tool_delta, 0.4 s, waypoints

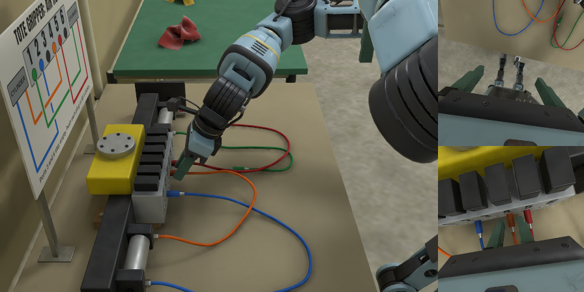R -98 653 850, -50 87 1, 2 0 100, 28. L 239 336 682, 0 100 0, 2 0 100, 110. Camera 713, -1 57 82, 100 2 0

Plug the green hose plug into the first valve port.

R473523443500500500500 L500500500
